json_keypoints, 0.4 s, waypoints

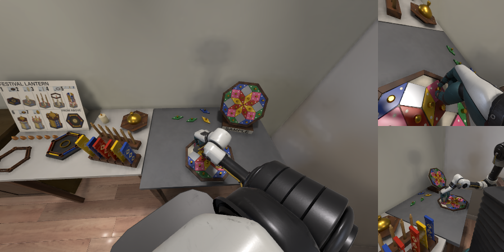R 358 -314 817, 3 0 -100, 100 -5 3, 2, tips 15 36 124, 16 60 125, 7 45 62, -10 43 56, -22 42 51. Base. Camera 76 -48 1435, 53 -37 -76, -55 -84 2
{"arm": {"points": [354.2, -313.3, 937.2, 347.2, -313.3, 816.9, 368.8, -314.3, 817.6], "thumb": [14.8, 35.9, 124.4], "index": [15.6, 59.8, 125.3], "middle": [6.6, 45.3, 62.5], "ring": [-10.2, 42.5, 55.8], "little": [-21.9, 41.9, 50.7]}, "base": [0.0, 0.0, 0.000]}

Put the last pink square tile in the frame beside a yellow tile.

{"arm": {"points": [354.0, -313.4, 947.6, 338.4, -313.0, 827.1, 377.1, -314.8, 828.3], "thumb": [14.7, 23.6, 124.4], "index": [14.5, 70.7, 125.4], "middle": [6.6, 44.3, 67.0], "ring": [-10.1, 41.0, 59.4], "little": [-21.9, 40.4, 54.2]}, "base": [0.0, 0.2, 0.000]}
